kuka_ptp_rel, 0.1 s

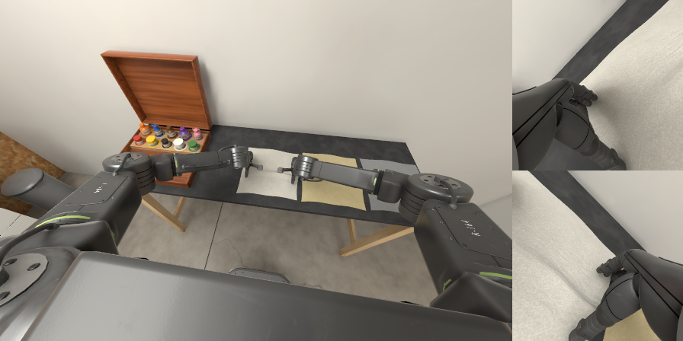R joints 64 28 -99 86 -153 58 -96, 566 -93 855, 0 0 -100, 100 -2 0, 81, tips 13 -11 103, 18 85 105, 3 90 105, -11 90 102, -24 88 86. L joints 58 31 -90 85 26 -56 74, 572 108 855, 0 0 -100, -100 3 0, 81, tips 12 11 103, 18 -89 104, 3 -90 106, -11 -90 102, -24 -87 86. Torso joints 820. Base. Head 8 55. Camera 126 10 1479, 56 8 -82, 14 -99 0

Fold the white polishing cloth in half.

R: PTP_REL {A1 -0.12, A2 -0.09, A3 -0.04, A4 -0.23, A5 -0.11, A6 -0.15, A7 0.05}
R: GRIP(80.2)
L: PTP_REL {A1 -0.13, A2 -0.09, A3 -0.01, A4 -0.23, A5 -0.11, A6 0.16, A7 0.02}
